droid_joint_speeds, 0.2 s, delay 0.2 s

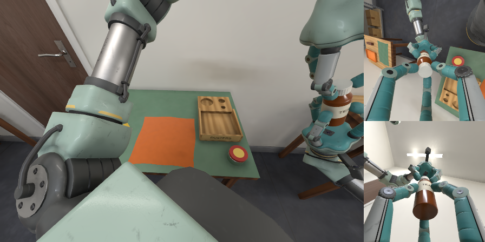R joints 65 35 -81 94 9 98 69, 430 -79 347, -31 45 84, 83 -30 47, 30, tips 0 -21 146, 20 11 145, -21 12 146. L joints 123 22 -78 102 -92 90 -138, 417 -50 398, 22 -49 -84, -90 24 -37, 28, tips 0 23 146, 15 -13 145, -22 -5 146. Torso joints 267. Base. Head 37 47. Camera 89 47 522, 54 41 -73, 60 -80 0

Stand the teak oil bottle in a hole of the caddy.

[0.00, 0.00, 0.00, 0.00, 0.00, 0.00, 0.00, 0.90, 0.000, 0.000, 0.000, 0.000, 0.000, 0.000, 0.000, 0.000, 0.000, 0.00, 0.01, 0.00, 0.01, 0.00, 0.00, 0.00, 0.82, 0.000, 0.000, 0.000, -0.005, -0.004, -0.001, 0.000, 0.000, 0.000, 0.000, 0.000, 0.000, 0.00, 0.00, 0.00]
